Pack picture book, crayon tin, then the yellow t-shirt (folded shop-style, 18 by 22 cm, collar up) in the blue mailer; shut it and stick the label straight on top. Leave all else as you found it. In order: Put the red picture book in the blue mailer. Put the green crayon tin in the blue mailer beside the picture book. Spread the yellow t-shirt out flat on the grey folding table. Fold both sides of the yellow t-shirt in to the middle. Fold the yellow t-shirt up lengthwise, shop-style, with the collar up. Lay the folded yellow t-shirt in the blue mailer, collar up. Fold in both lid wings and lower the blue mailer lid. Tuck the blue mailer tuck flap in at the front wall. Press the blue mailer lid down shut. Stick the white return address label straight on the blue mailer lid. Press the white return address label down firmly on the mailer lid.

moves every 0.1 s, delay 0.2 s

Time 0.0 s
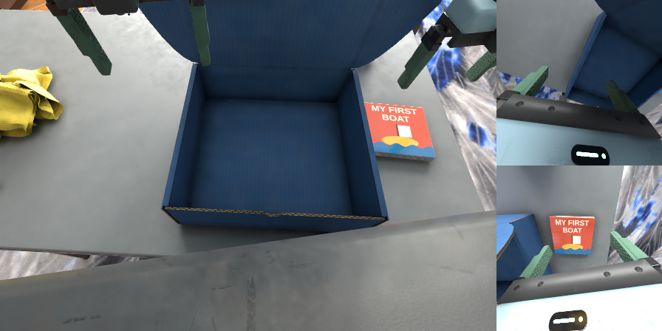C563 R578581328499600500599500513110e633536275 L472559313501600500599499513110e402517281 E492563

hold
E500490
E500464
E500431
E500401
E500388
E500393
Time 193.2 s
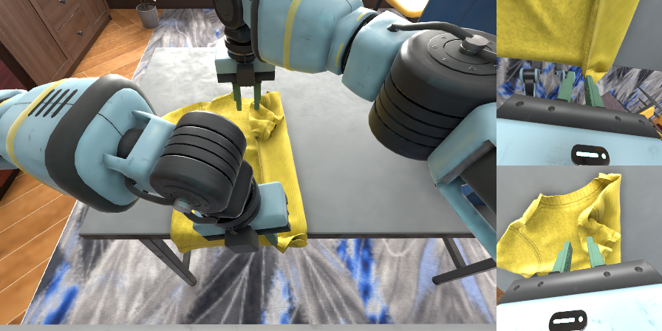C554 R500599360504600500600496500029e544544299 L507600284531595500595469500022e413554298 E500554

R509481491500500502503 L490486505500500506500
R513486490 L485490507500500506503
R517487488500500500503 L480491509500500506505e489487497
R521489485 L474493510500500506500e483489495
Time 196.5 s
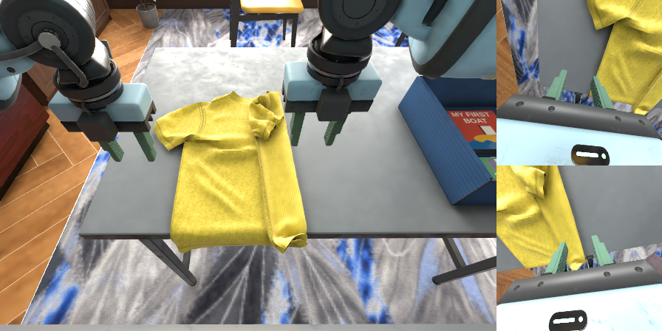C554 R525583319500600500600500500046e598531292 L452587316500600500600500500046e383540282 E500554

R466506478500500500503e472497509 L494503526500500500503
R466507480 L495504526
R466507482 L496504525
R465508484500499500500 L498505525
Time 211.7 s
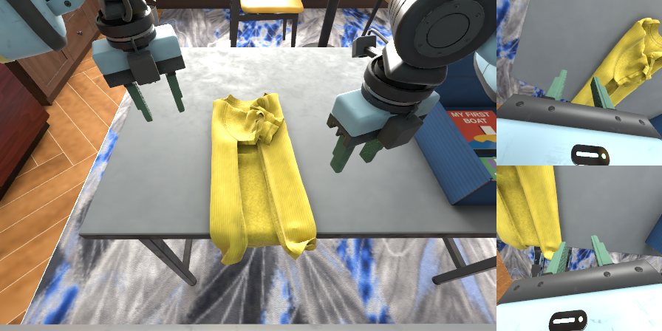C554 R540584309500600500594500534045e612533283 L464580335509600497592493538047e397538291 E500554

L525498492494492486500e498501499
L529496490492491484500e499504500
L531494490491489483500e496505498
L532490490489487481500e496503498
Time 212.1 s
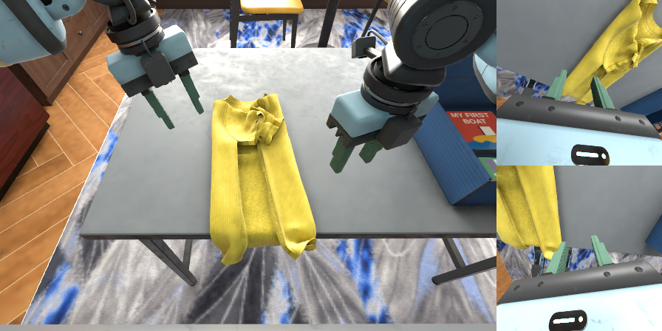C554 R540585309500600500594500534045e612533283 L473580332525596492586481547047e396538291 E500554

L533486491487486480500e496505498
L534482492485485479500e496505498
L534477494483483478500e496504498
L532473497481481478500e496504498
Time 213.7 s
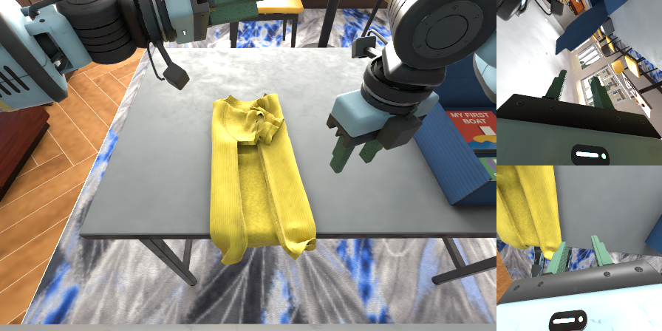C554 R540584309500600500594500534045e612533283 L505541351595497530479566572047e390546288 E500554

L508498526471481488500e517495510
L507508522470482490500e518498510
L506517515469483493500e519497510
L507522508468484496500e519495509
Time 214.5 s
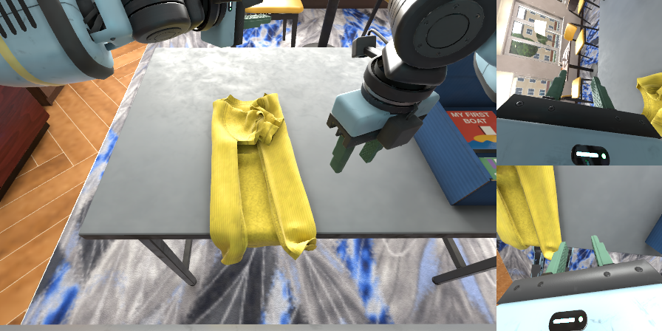C554 R540584309500600500594500534045e612533283 L509549369564529571490595471047e404542295 E500554

L480510500479485507500
L467510499479485507500
L462510495479486507500
L464508490479487507500
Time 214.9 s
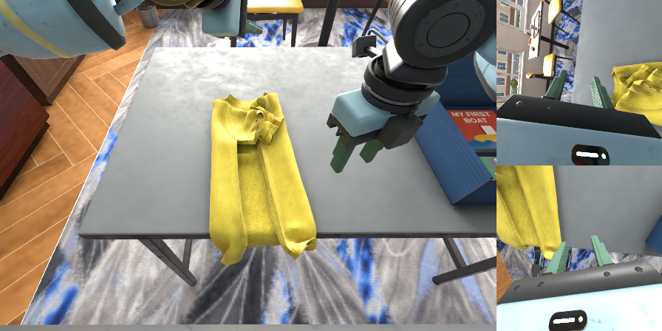C554 R540584309500600500594500534045e612533283 L503553369544557569493579439047e410536297 E500554

L469506486481489507500
L472504483482491507500
L474502482483493506500
L476504482483494506500
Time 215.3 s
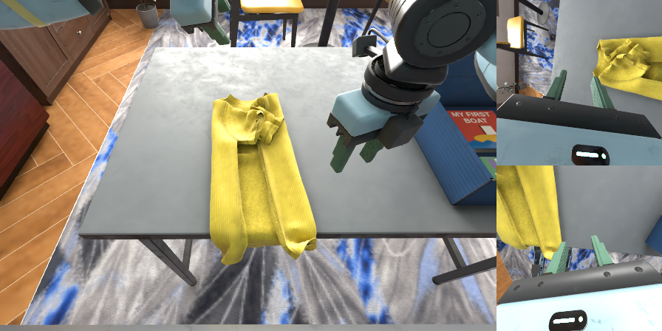C554 R540584309500600500594500534045e612533283 L488556364526580554499557418047e409531296 E500554

L480519484481494507500
L484534487480494508500
L487537488481494507500
L488532488483495506500
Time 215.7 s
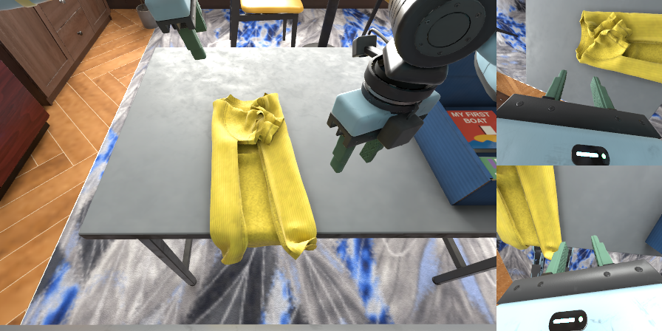C554 R540584309500600500594500534045e612533283 L479562356513594532503532405047e409529295 E500554

L489526488486496505500
L492521489488498504500
L495515491490498503500
L496510494493499503500e505508502
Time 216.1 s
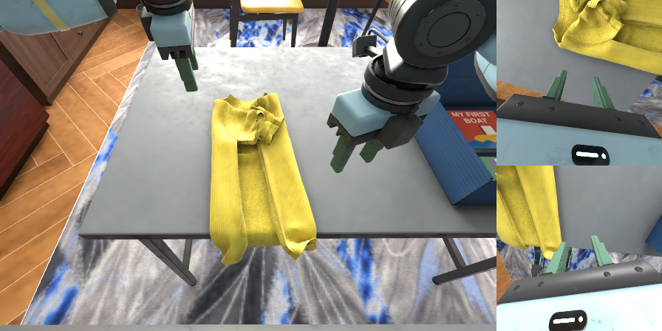C554 R540584309500600500594500534045e612533283 L474575351503599509507509401047e413534297 E500554

L497506496496499502500
hold
L500501499
hold
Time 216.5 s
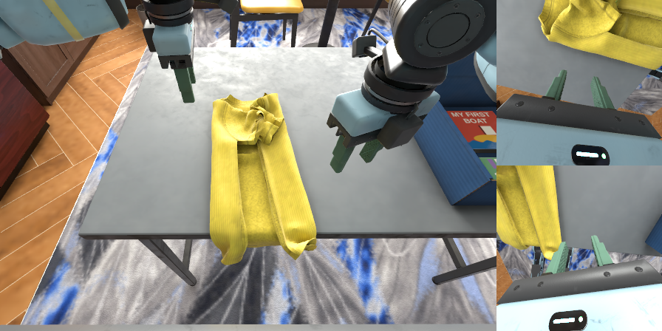C554 R540584309500600500594500534045e612533283 L472579349500600500509500400047e414537298 E500554

hold
hold
B506500500
B519500501
B533500502
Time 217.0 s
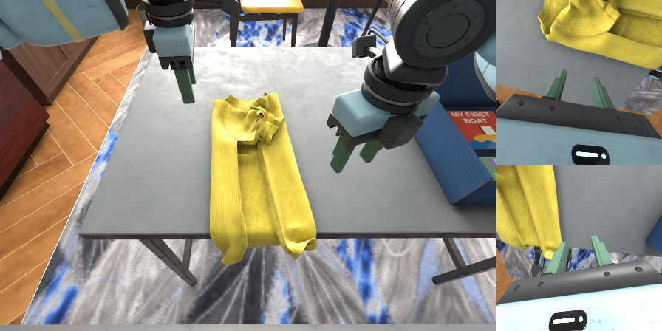C554 R540584309500600500594500534045e612533283 L472579348500600500509500400047e414537298 E500554

L500503505499500500500 B540500503
B535500503
B522500502
hold
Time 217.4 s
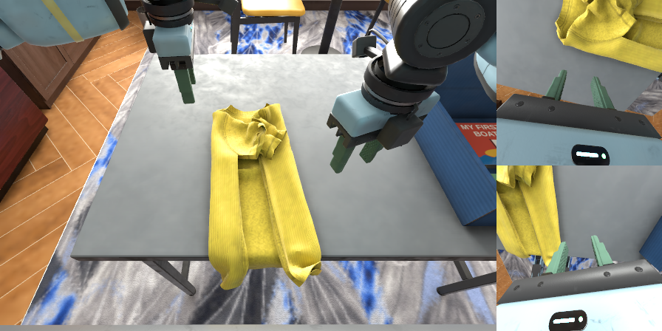C555 R540584309500600500594500534045e612533283 L472579349500600500509500400047e414537298 E500554

L500497496
hold
hold
hold
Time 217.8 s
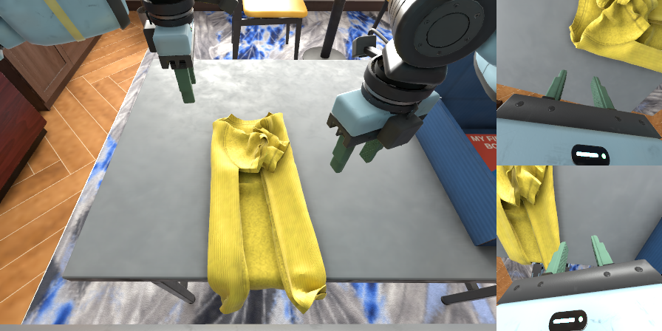C554 R540584309500600500594500534045e612533283 L472579349500600500509500400047e415537298 E500554

hold
hold
R497500501500497500500 L501501500
R494500504500493500503 L502503502
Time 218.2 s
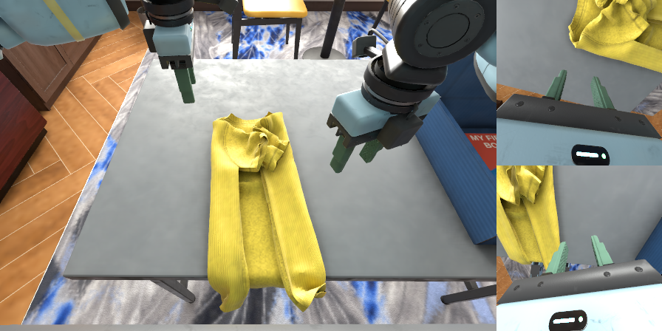C554 R540584309500600500594500534045e612533283 L472579349500600500509500400047e415537298 E500554

R491500506500490500500 L503506502
R489501508500487500500 L504507503499500500500
R488501511500485500500 L504507503
R488501513500484500500 L504507503
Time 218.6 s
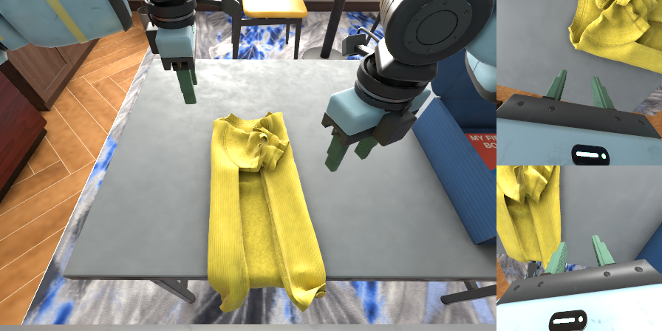C554 R538584310500600500591500541048e610533285 L473580349500600500509500400047e415538299 E500554

R487501515500484500500 L504508503
R487501516500484500500 L505508503499500500500
R488502517500484500500 L505508503
R488503518500483500503 L504508503
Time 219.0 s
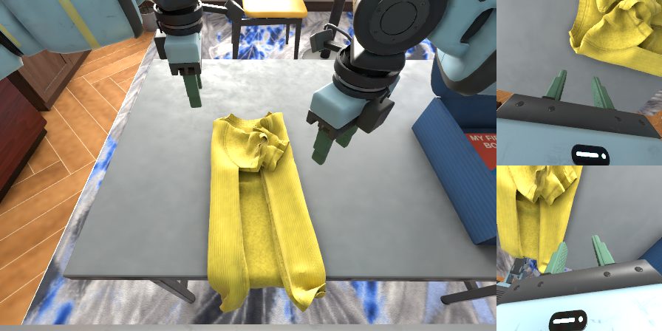C554 R532585316500600500578500563048e604534289 L475584350500600499509499400047e418540299 E500554

R488503519500484500500e483498508 L504508503500501500500
R489502520500484500500 L505507504
R489502521500483500500 L505507504499500500500
R490504521500483500500 L505508503499500500503
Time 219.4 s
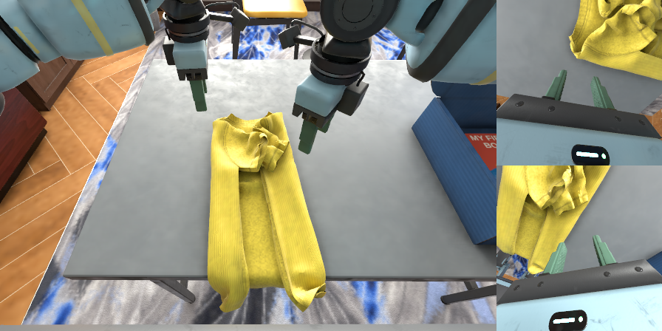C554 R527586324500600500560500580051e597535293 L477587352500600498508498400047e421542300 E500554

R490504523500484501500 L505509503
R490505525499484501500 L504508503
R490508527498484501500 L504508503499500500500
R490510529498484500500 L504508504
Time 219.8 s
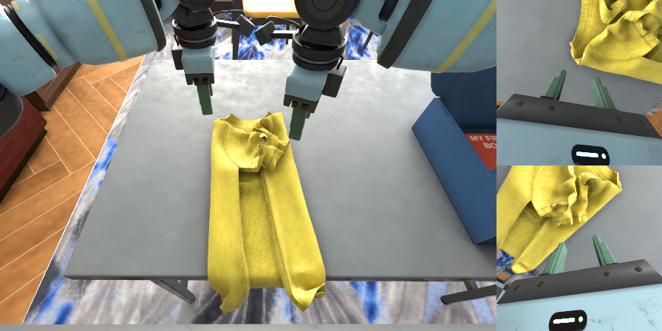C554 R522587333500600499538501592051e590536296 L479591353500600497508497400050e424543301 E500554

R491512531499483500500 L505508504
R491513532499484501500 L504507503
R492513530499486501500 L504507502499500500500
R493511527499487501500 L504506502
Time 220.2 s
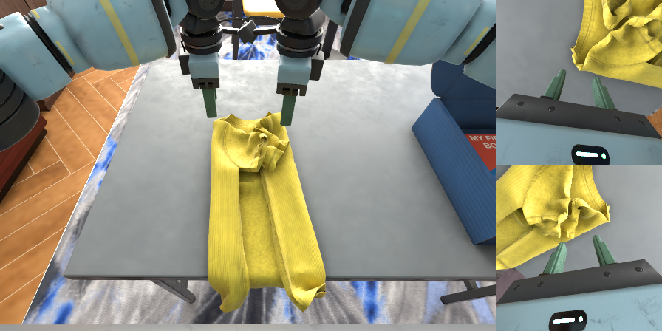C554 R518592346500600496514504599051e578540299 L481594355500600496508496400050e428545301 E500554

R495509522500490500500 L503505502
R497506515500493500500 L502503502
R499503507
R500501503
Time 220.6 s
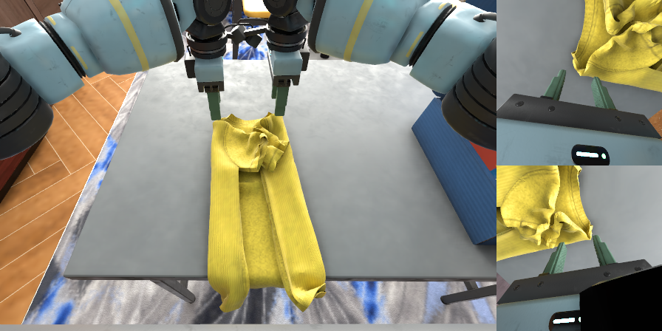C554 R516597358500600494495506600051e564543301 L482597356500600495508495400050e430546301 E500554

R500500501501500500500
hold
hold
R500503500 L500502500
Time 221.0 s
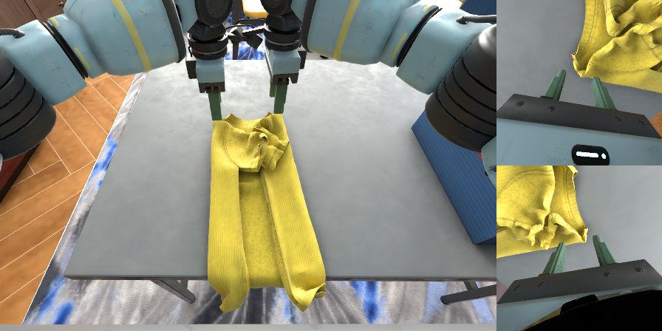C554 R515597360500600494492506600051e562543301 L483597356500600495508495400050e431546301 E500554

R501506500 L500506499
R501510500 L501509499
R501512500e500503501 L501511499500500500503
R501514500 L501513498
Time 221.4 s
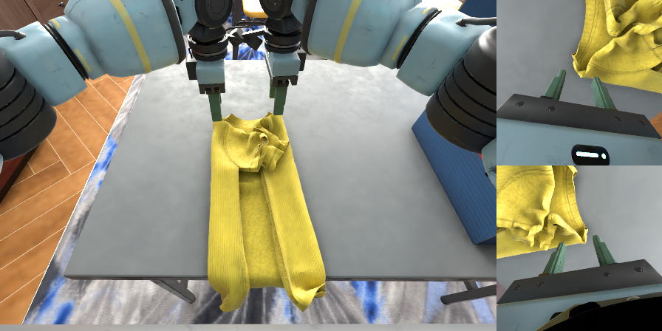C554 R515599360500600495492505600051e562544301 L483599356500600495508495400050e431547301 E500554

R501514500 L501514498
R501514500 L501512499
R501512500 L501510499
R501509500 L501508499
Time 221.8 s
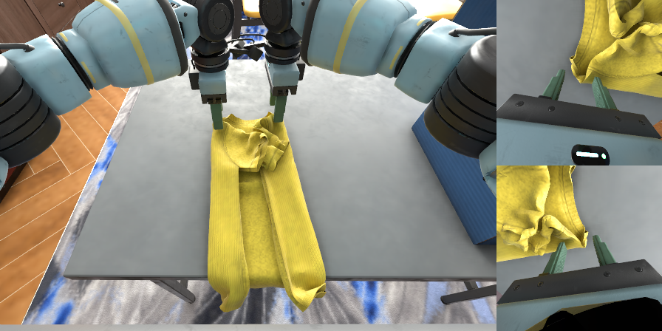C554 R516604360500600495492505600051e563546301 L483604355500600495508495400053e430550301 E500554

R500506500 L500506499
R500503500
hold
hold
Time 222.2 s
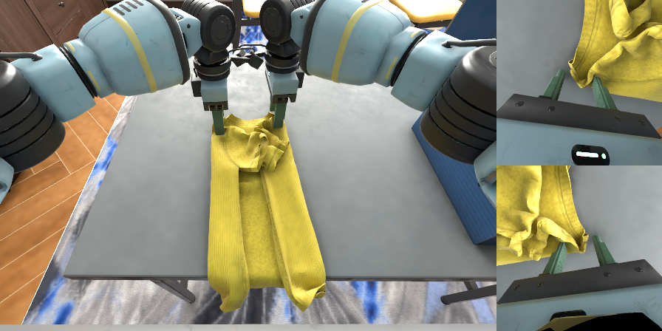C554 R516609360500600495492505600051e563548301 L483607355500600495508495400053e430552301 E500554

hold
R500501500 L500501500
R500502500 L500502500
hold
R500501500
hold
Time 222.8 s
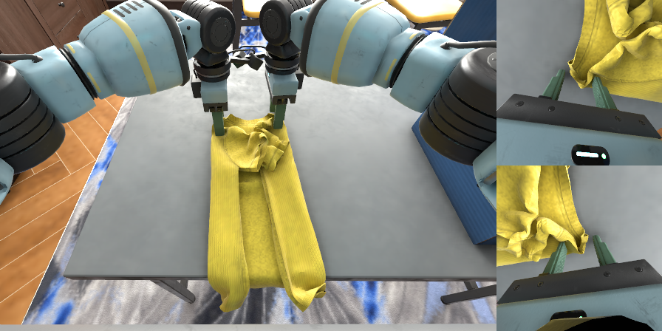C554 R516609360500600495492505600051e563549301 L483608355500600495508495400053e430552301 E500554

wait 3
R500501500
hold
R500501500
hold
hold
R500501498500500500495 L500501499500500500493
R500501497500500500489 L500501497500500500487e498497501
R500501496 L501501496
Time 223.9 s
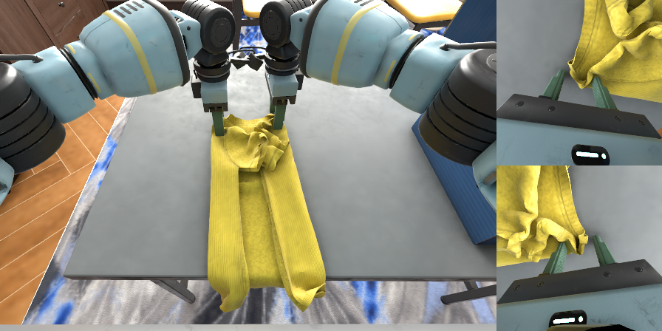C554 R516609359500600495492505600051e563549301 L483608355500600495508495400053e430552301 E500554

R501501497500500500493 L500501497500500500493
R501501497 L500501497
R501501497500500500494 L500501497500500500494
R500501496 L500501496
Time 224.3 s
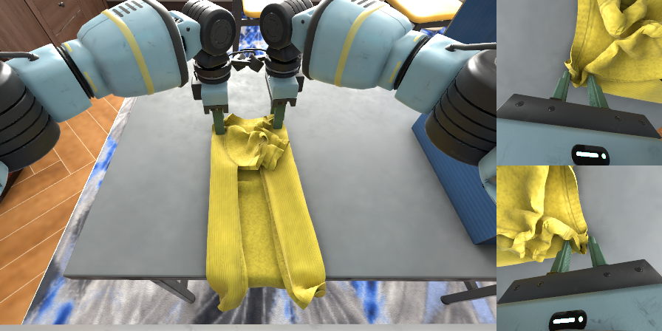C554 R516609358500600495492505600033e565549301 L484608353500600495508495400033e429551301 E500554

R500501496500500500493 L500501496500500500493
R500501496 L500501496
R501501497500500500493 L500501497500500500493
R501501497 L500501497
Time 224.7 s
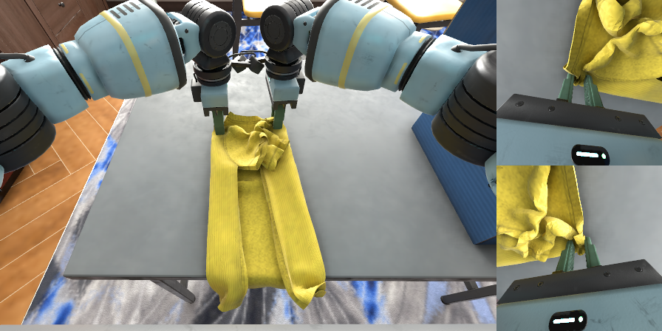C554 R516609356500600495492505600020e567549301 L484608351500600495508495400020e428552301 E500554

R500501497500500500495 L500502496500500500495
R500501496 L500502496
R501501496 L500502497500500500495
R501502497 L500502497
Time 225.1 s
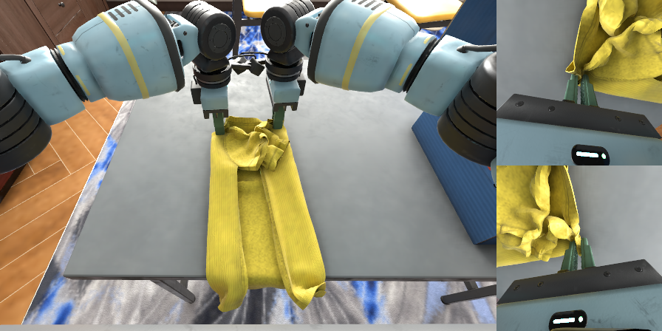C554 R516609355500600495492505600008e568549301 L484608350500600495508495400008e426552301 E500554

L500502497
hold
hold
hold
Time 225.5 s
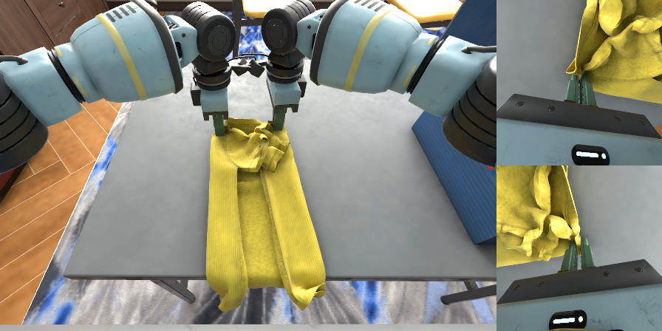C554 R517609354500600495492505600008e570549301 L484608349500600495508495400005e425552301 E500554

hold
R500499501501500500500 L500499501501500500500
R500497502502500500500 L500497503502500500500
R500495504503500500500 L500495505503500500500
R500494506504500500495e502492500 L500494507504500500500
R500494507503501500500 L500494509
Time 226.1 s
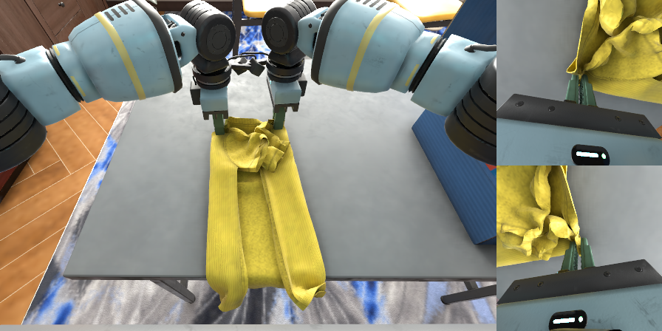C554 R517608354500600497492503600008e570549301 L484607349500600497508497400005e425552300 E500554

R501495508 L501495509501501500500
R501497509 L502497509
R502498508500501500500 L501498510
R502499506 L501499508
